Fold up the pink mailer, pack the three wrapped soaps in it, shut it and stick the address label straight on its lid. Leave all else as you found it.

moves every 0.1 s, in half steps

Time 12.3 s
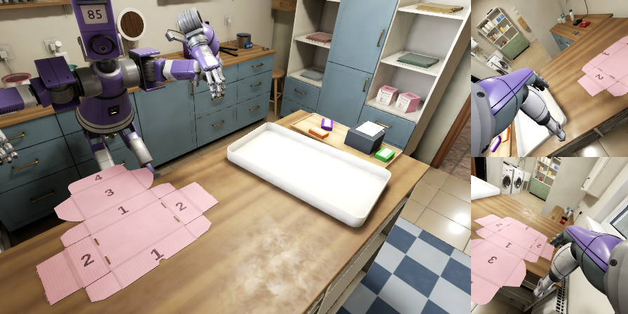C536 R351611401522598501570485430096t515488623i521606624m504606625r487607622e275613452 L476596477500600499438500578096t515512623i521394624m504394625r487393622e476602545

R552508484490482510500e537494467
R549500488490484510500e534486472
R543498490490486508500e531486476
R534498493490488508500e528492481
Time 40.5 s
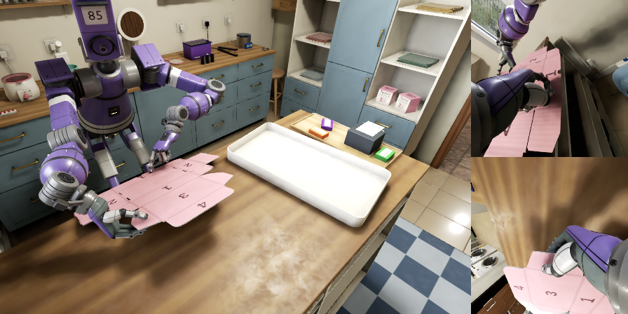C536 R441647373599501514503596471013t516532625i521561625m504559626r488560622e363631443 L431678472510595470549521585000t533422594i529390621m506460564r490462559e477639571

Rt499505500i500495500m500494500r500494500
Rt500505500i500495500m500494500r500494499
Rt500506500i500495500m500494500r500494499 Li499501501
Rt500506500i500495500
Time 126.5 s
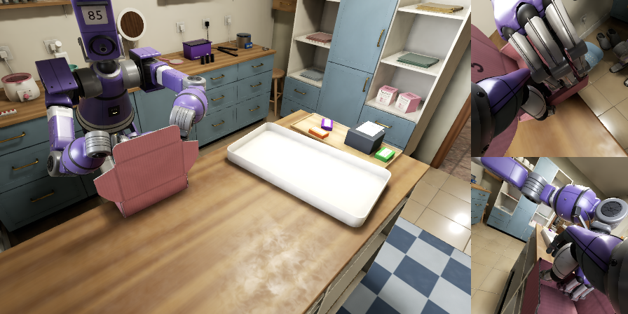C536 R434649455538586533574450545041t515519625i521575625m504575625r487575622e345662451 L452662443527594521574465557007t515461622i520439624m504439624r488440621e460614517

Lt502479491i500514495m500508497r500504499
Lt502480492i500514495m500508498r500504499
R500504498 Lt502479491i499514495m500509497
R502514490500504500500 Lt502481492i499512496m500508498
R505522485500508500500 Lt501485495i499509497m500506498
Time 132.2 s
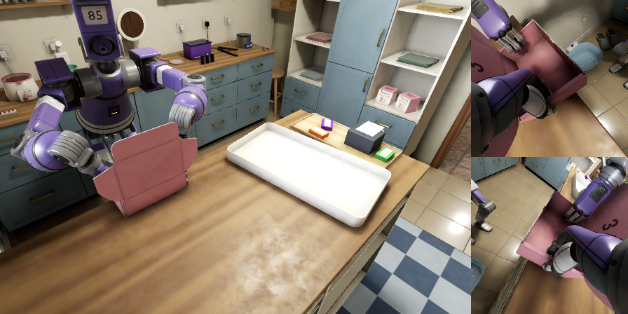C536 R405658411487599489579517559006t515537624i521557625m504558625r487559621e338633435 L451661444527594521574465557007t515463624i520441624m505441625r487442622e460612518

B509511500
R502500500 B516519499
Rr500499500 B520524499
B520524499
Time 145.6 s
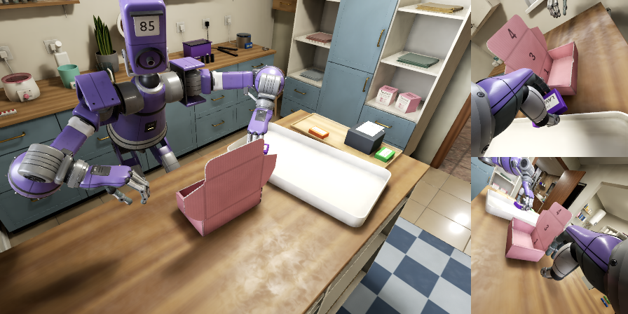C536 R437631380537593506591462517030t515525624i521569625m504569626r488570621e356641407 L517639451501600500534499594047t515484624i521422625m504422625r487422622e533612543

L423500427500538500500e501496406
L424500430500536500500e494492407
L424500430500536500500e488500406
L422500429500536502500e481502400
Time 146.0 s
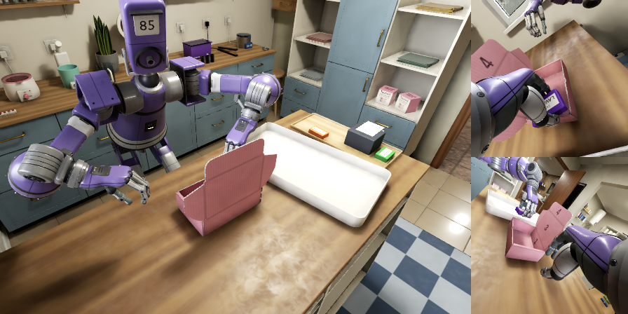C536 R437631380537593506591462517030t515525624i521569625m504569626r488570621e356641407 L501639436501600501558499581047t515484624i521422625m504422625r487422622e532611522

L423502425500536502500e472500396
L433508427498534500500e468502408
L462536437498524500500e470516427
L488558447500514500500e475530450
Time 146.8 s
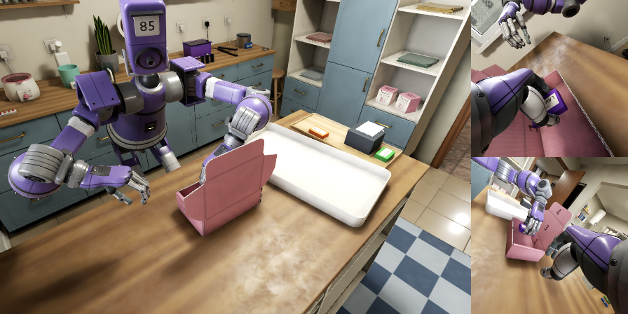C536 R437631380537593506591462517030t515525624i521569625m504569626r488570621e356641407 L487648416500600500578500562047t515484624i521422625m504422625r487422622e523615499

hold
hold
L506532493
L511564486
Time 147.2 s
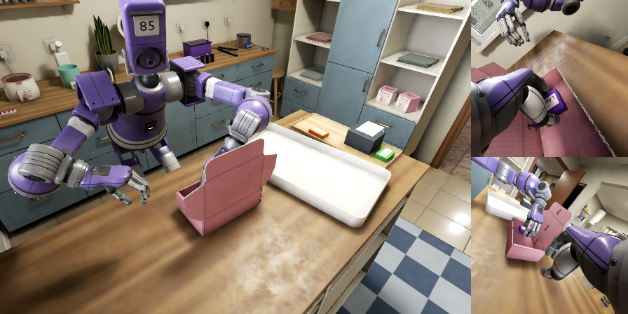C536 R437631380537593506591462517030t515525624i521569625m504569626r488570621e356641407 L488653415500600500578500563047t515484624i521422625m504422625r487422622e523616499

L508574489
L503560496
L500544500
L500530500
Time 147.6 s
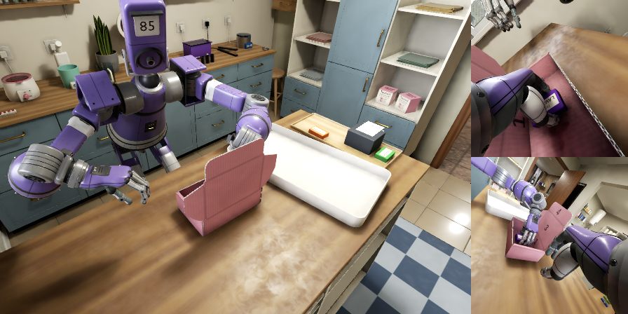C536 R437631380537593506591462517030t515525624i521569625m504569626r488570621e356641407 L489665414500600500578500562047t515484624i521422625m504422625r487422622e522624498

L500518500
L500508500t500489499i499506500m501503500r500502500
L500504500t500496500i500502500m500501500r500501500
Lt500501500i500499500m500499500r500499500
Lt500501500i500499500r500498500
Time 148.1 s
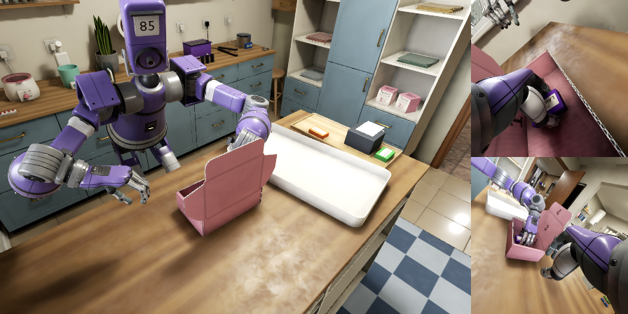C536 R437631380537593506591462517030t515525624i521569625m504569626r488570621e356641407 L489666414500600500578500563050t515486624i521421625m504421625r487422622e522625499

Lt500501500i500498500m500498500r500497500
Lt500502500i500497500m500497500r500497500
Lt500504500i500496500m500496500r500496500
Lt500503500i500495500m500497500
hold
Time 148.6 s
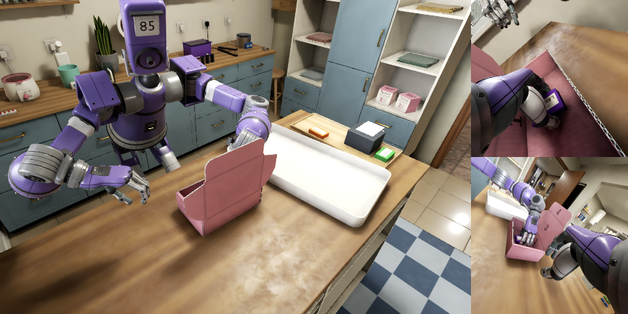C536 R437631380537593506591462517030t515525624i521569625m504569626r488570621e356641407 L489667414500600500578500563057t515489624i521418625m504418625r487417622e522625499

Li500497500
Lm500499500
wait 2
L500472500e502478498
L498440502
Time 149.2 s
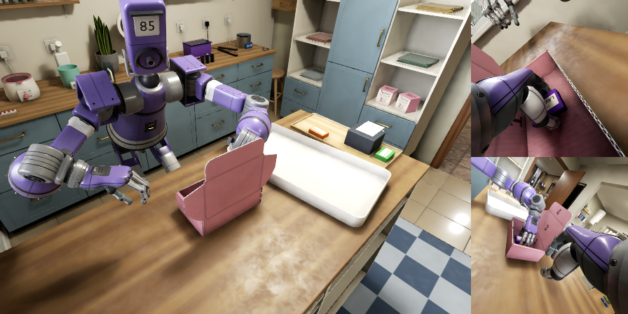C536 R438631380537593506591462517030t515525624i521569625m504569626r488570621e356641407 L489665414500600500578500562059t515490624i521415625m504417625r487417622e522624499

L495414505i500501500r500499500
L493406515t500503500i500499500m500497500r500496500
L506418542500492500500t500509500i500493500m500491500r500491500
L525444566500482500500t500514500i500487500m500486500r500486500e533470568
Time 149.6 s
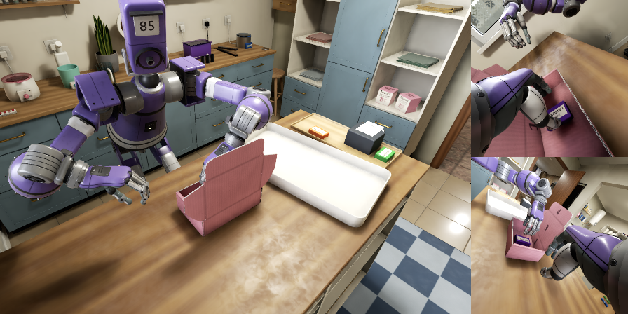C536 R437631379537593507591462517030t515525624i521569625m504569626r488570621e356641407 L488646418501600500577500564065t515493624i521413625m504413625r487413622e525615501

L550474575502476500500t500516499i500487500m500484500r500484500e536484587
L570490577502470500500e533494600
L579500575500468502500t500506500i500494500e526502603
L581500575500470502500e518502604
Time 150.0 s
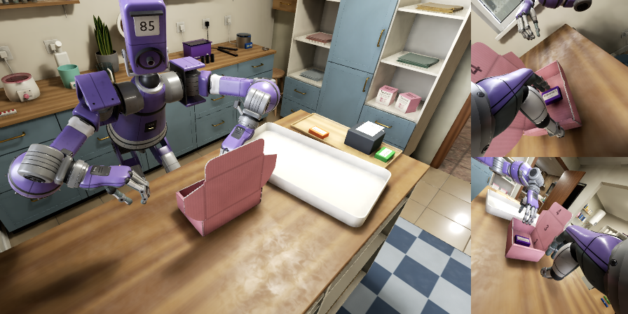C536 R438631380537593506591462517030t515525624i521569625m504569626r488570621e356641407 L502643435500600500561500579095t515508624i521399625m504398625r487397622e532613522

L581500575502470500500
L581500574502468500500
L579500573500470500500
L583500576500470498500
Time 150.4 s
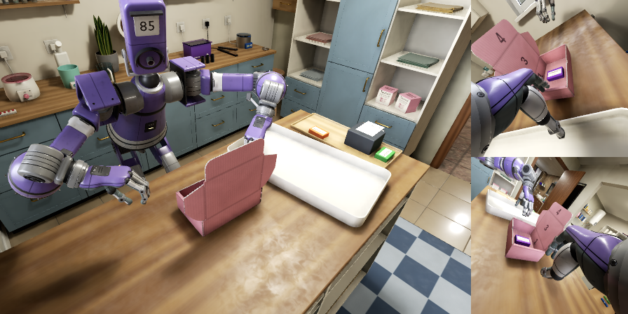C536 R437631380537593507591462517030t515525624i521569625m504569626r488570621e356641407 L520643451500600500541500591096t515509624i521397625m504397625r487397622e533614543

L581500574502470498500
L581500574502468500500e485490576
L581500575500468500500
L579498575500470500500
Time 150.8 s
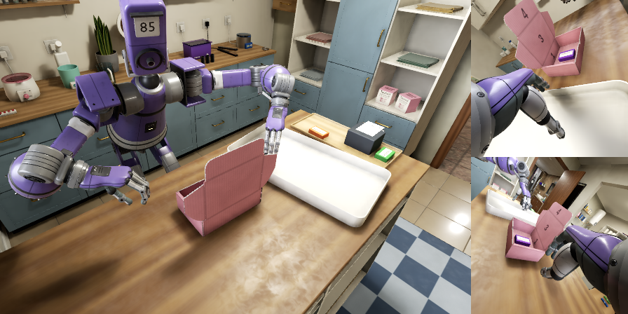C536 R438631380537593507591462517030t515525624i521569625m504569626r488570621e356642407 L537643467500600500519500598096t515509624i521397625m504397625r487397622e529613560

L583498576500468500500
L581500574500468500500
L581500574500470498500
L581500575502470498500
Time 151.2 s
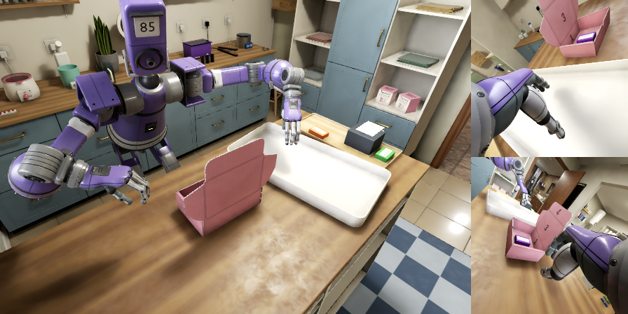C536 R437631380537593506591462517030t515525624i521569625m504569626r488570621e356641407 L555642484500600500495500600096t515509624i521397625m504397625r487397622e525613572

L579500573502468500500
L579500573500468500500
L581500575500468498500
L581500575500470498500
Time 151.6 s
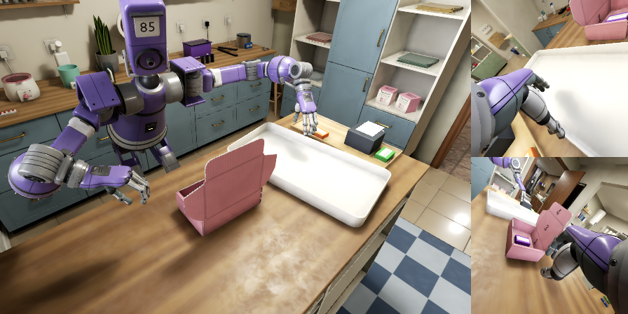C536 R437631380537593506591462517030t515525624i521569625m504569626r488570621e356641407 L573642500500600500472500596096t515509624i521397625m504397625r487397622e522613577

L579500573500470500500
L583500576500468500500
L581500575500468498500
L576506570502470498500
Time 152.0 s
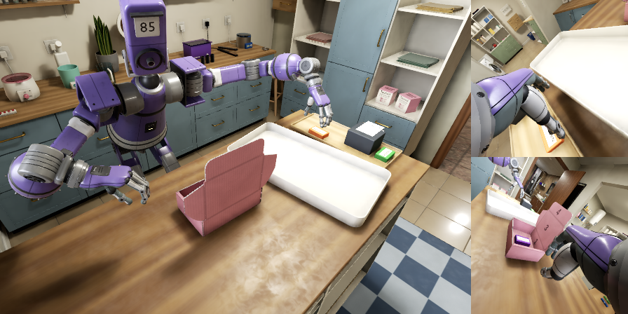C536 R438631380537593506591462517030t515525624i521569625m504569626r488570621e356641407 L590642516500600499450500587096t515509624i521397625m504397625r487397622e521613578

L564532558502476498500
L545556540500482498500
L524542521
hold
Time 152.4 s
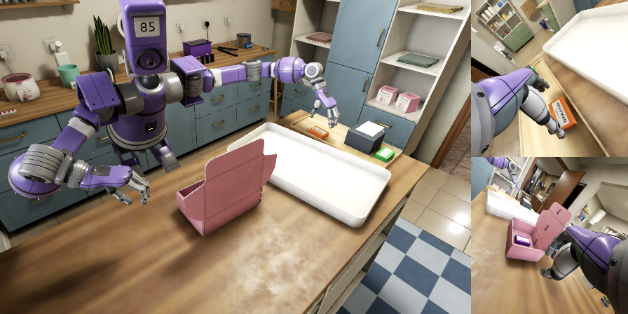C536 R438631380537593506591462517030t515525624i521569625m504569626r488570621e356641407 L601651526500600500439500579096t515509624i521397625m504397625r487397622e522614577

hold
hold
L500500500
hold
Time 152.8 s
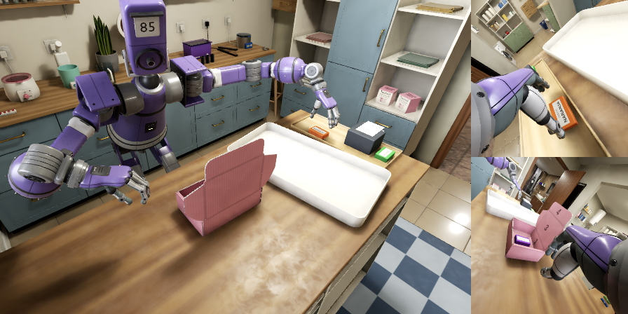C536 R438631380537593506591462517030t515525624i521569625m504569626r488570621e356641407 L601651526501600500439500579096t515509624i521397625m504397625r487397622e522614577

L498516500
L498546500
L498562502t500494500i500506500m500506500r500504500
L498558502
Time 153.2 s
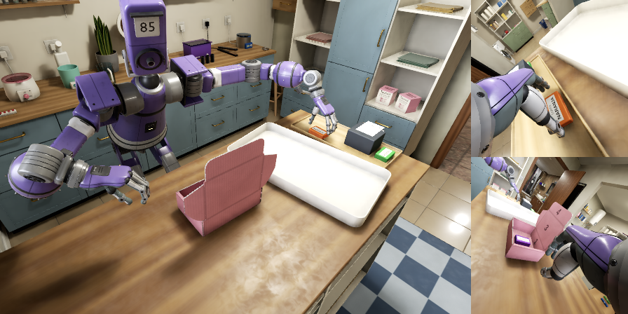C536 R438631380537593506591462517030t515525624i521569625m504569626r488570621e356641407 L600660526501600500439500579090t515505624i521401626m504400625r487399622e521614578

L500542500t500495500i500505500m500506500r500504500
L500528498t500495500i500505500m500505500r500504500
L500518500t500494500i500505500m500505500r500504500
Li500505500m500505500r500504500
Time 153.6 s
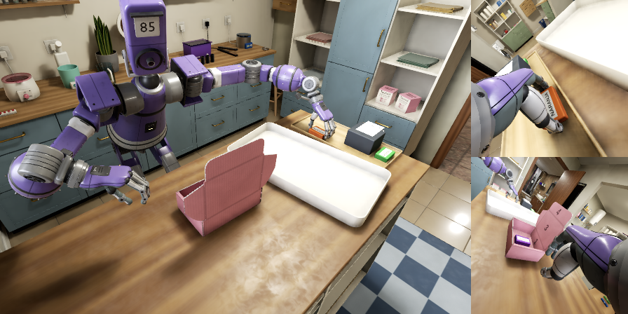C536 R438631380537593506591462517030t515525624i521569625m504569626r488570621e356641407 L600666526501600500439500579078t515500624i521407625m504407625r487404622e521615578

Lt500499500i500501500m500505500r500504500
Lt500496500i500502500m500501500r500507500
Lt500489501i500505501m500502500r500507500
Lt500483501i500508501m500503500
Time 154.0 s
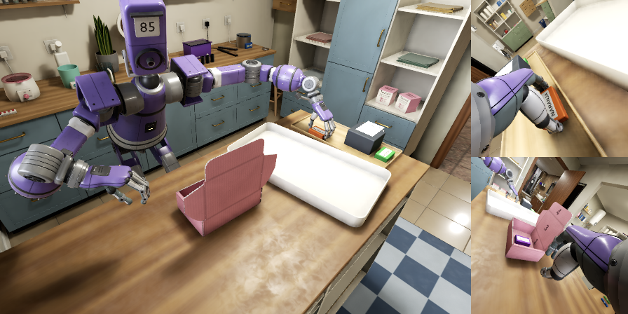C536 R437631380537593506591462517030t515525624i521569625m504569626r488570621e356641407 L600666526501600500439500579076t515499624i521408626m504408625r487409622e521615578

Lt500483501r500501500
Lt500483500i500508500m500505500
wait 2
L500476500t499484500i500509501
L500448500
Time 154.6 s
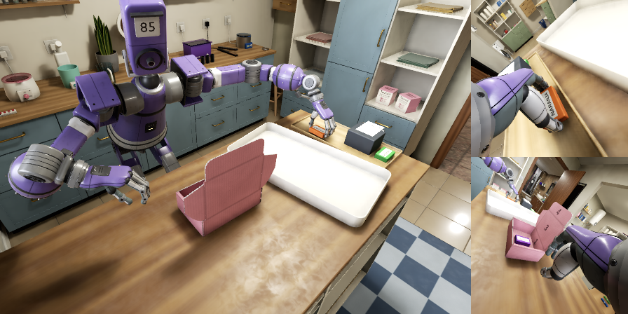C536 R438631380537593506591462517030t515525624i521569625m504569626r488570621e356641407 L601662526501600500439500579075t515498624i521408625m504408625r487408622e521615578

L500420500
L497402495
L483404482
L466418467
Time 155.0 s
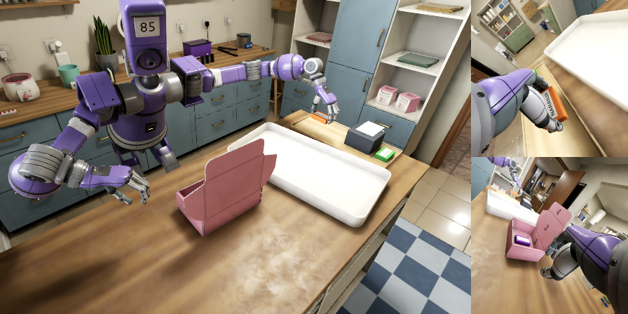C536 R438631380537593506591462517030t515525624i521569625m504569626r488570621e356641407 L598643523501600500439500579075t515498624i521408626m504408625r487408622e522613577

L445450448
L430482435
L422498429
L419500425500500502500
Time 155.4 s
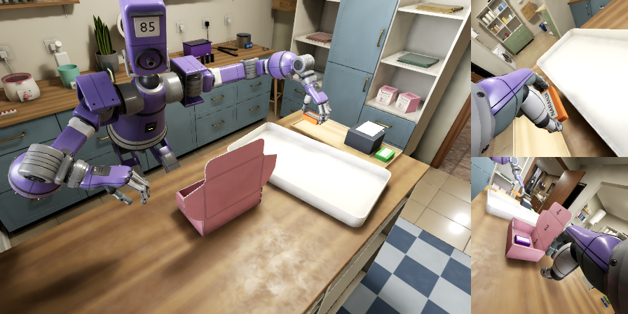C536 R438631380537593506591462517030t515525624i521569625m504569626r488570621e356641407 L583639509501600500439500579075t515498624i521408626m504408625r487408622e520612580

L421500427
L423502427
L423500427
L421500425
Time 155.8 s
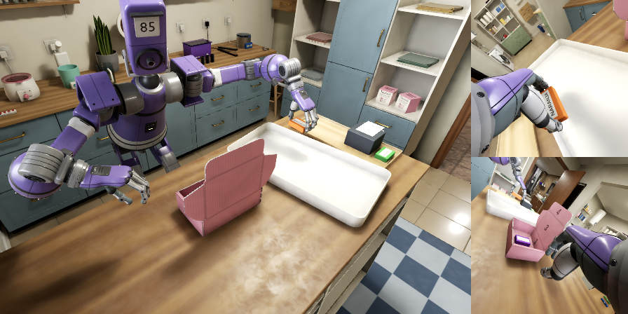C536 R438631380537593506591462517030t515525624i521569625m504569626r488570621e356641407 L566639494501600500439500579075t515498624i521408626m504408625r487408622e521613578

L421500425
Re500500500 L421500427e522502462
L423500427
L423498427
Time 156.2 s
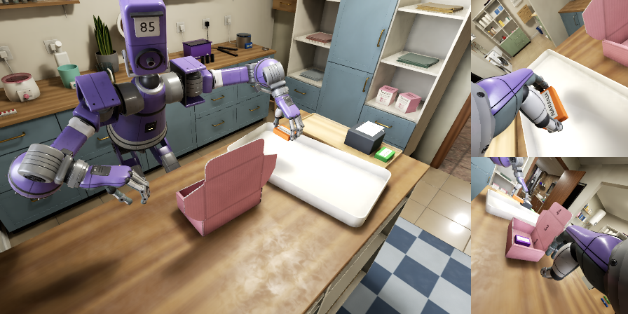C536 R437631380537593506591462517030t515525624i521569625m504569626r488570621e356641407 L548639478500600500439500579075t515498624i521408626m504408625r487408622e526613570

L423502427
L423500427
L423500427
L421500427e519498408
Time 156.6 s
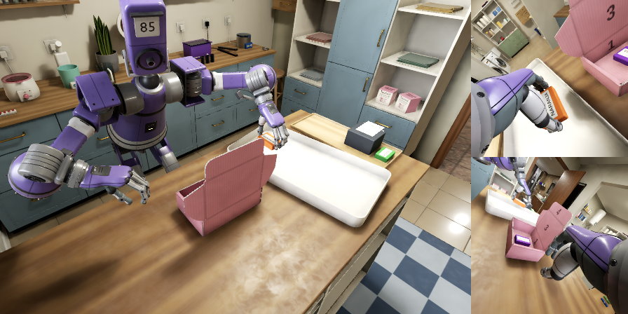C536 R438631380537593506591462517030t515525624i521569625m504569626r488570621e356641407 L532639462500600500439500579075t515498624i521408626m504408625r487408622e531615554

L419500425500498500500e515492405
L421498425e508494398
L419500426
L422502429
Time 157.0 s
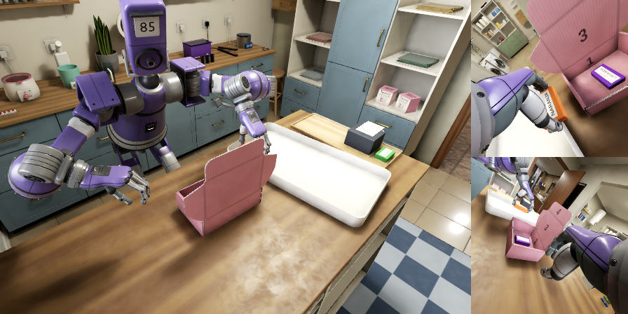C536 R438631380537593506591462517030t515525624i521569625m504569626r488570621e356641407 L514639446500600500438500578075t515498624i521408626m504408625r487408622e533614532

L421500427
L423498427
L423500427e469486400
L425500428e462482405
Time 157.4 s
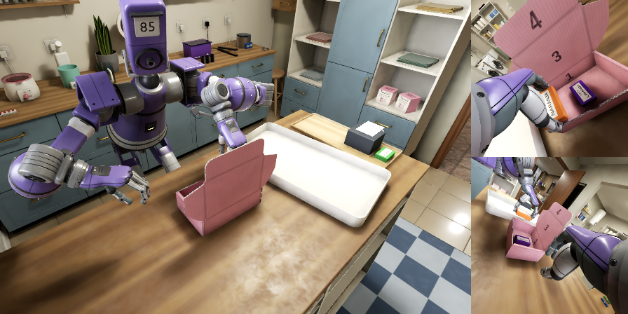C536 R437631380537593506591462517030t515525624i521569625m504569626r488570621e356641407 L497639430500600501438500578075t515498624i521408626m504408625r487408622e528613509

L423500427
L421500427
R500500500 L423502427
L429508427
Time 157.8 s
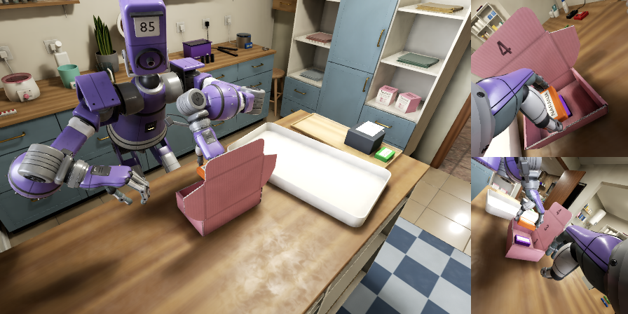C536 R438631380537593506591462517030t515525624i521569625m504569626r488570621e356641407 L480640414500600501438500578075t515498624i521408626m504408625r487408622e517611489

L457534432e452508443
L487558444e473522470
L502544468
L504516491
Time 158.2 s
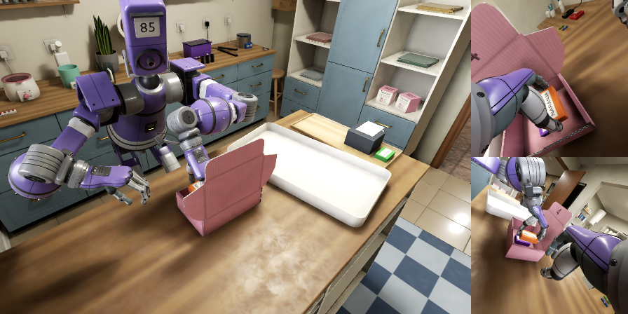C536 R438631380537593506591462517030t515525624i521569625m504569626r488570621e356642407 L477648404500600501438500578075t515498624i521408626m504408625r487408622e509614480

hold
hold
L506534491
L509566484
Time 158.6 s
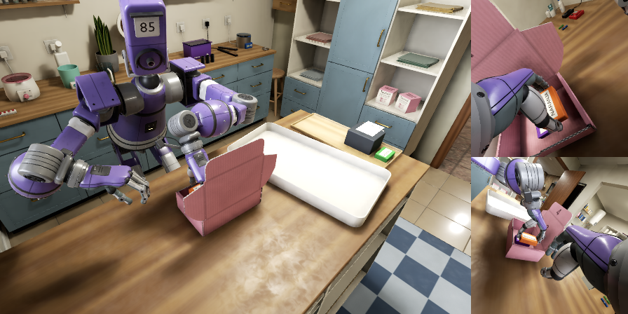C536 R437631380537593506591462517030t515525624i521569625m504569626r488570621e356641407 L477653403500600500438500578075t515498624i521408626m504408625r487408622e510616481

L506574489
L503560496
L500544500e501518504
L500530500
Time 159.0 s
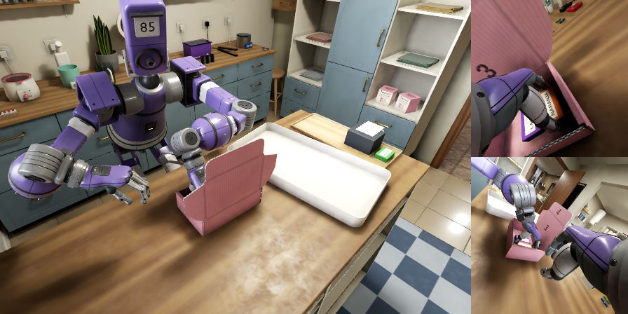C536 R438631380537593506591462517030t515525624i521569625m504569626r488570621e356641407 L478665402500600500438500578075t515498624i521408626m504408625r487408622e509623481

L502518500
L502512500t499488500i500507500m501504500r501502500
Lt500496500i500502500m500501500r500501500
Lt500501500i500499500m500499500r500499500
Li500498500m500498500r500498500
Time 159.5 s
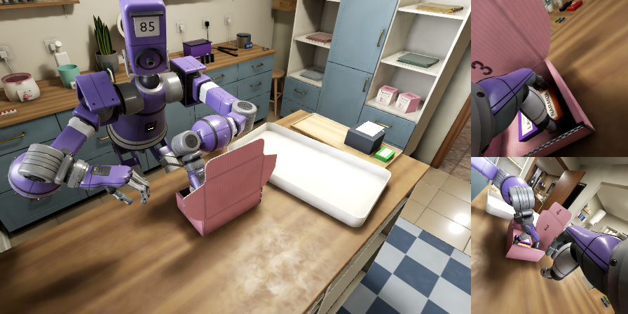C536 R437631380537593506591462517030t515525624i521569625m504569626r488570621e356641407 L478667402500600500438500578077t515500624i521407625m504407625r487408622e509624481

Lt500501500i500498500m500498500r500497500
Lt500502500i500497500m500497500r500497500
Lt500503500i500496500m500495500r500496500
Li500498500
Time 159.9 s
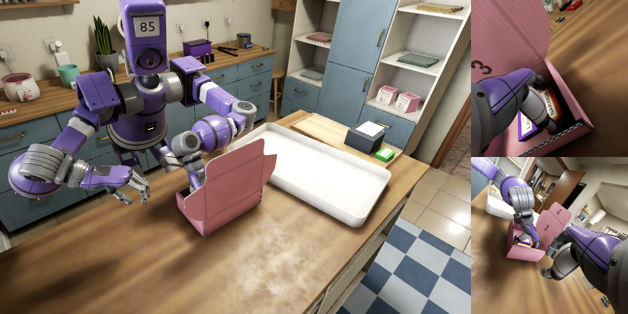C536 R438631380537593506591462517030t515525624i521569625m504569626r488570621e356641407 L478667402500600500438500578084t515503624i521403625m504404625r487403622e509624481

Lm500495500
Li500501500
hold
L500500500
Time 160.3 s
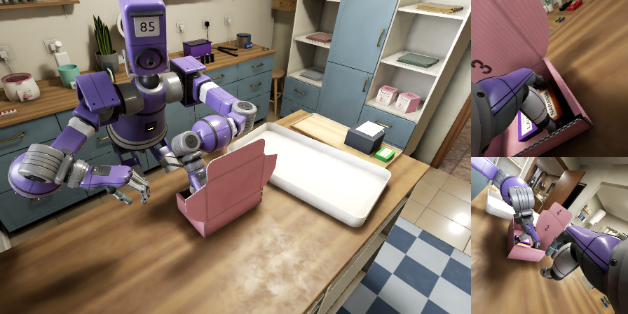C536 R438631380537593506591462517030t515525624i521569625m504569626r488570621e356641407 L478667402500600500438500578086t515503624i521403625m504401625r487402622e509624481

hold
hold
L500472500m499501501
L498440502
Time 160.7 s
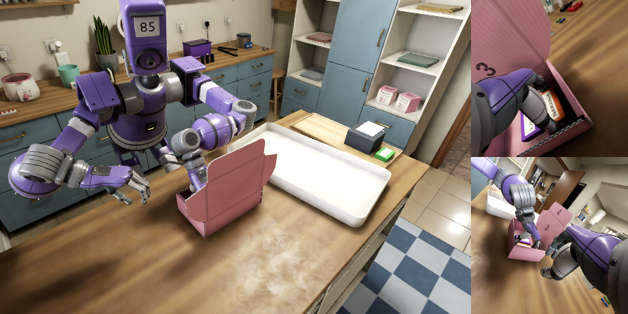C536 R438631380537593506591462517030t515525624i521569625m504569626r488570621e356641407 L478663402500600500438500578086t515503624i521403625m503400625r487402622e509623481

L495414505t500501500m500502500
L493402515i500499500e502444498
L502416539500502500500
L518436561500504498500t500502500i500497500m500498500r500498500
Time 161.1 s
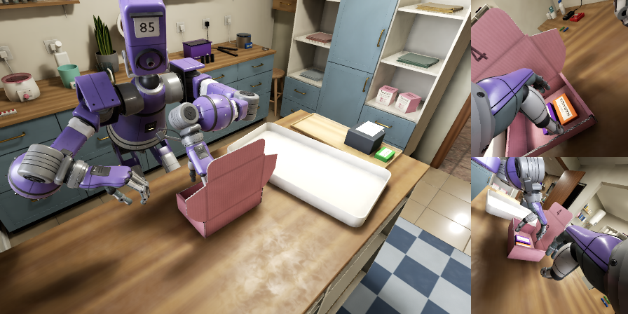C536 R437631380537593506591462517030t515525624i521569625m504569626r488570621e356642407 L478644408501600500439501579087t515504624i521402625m504402625r487402622e511613482

L547464573502508498500t500506499i500494499m500494500r500493500
L570486575502510498500r500494500
L583498576502510498500t500504500e562506596
L583498576503510496500i500499500e555504601
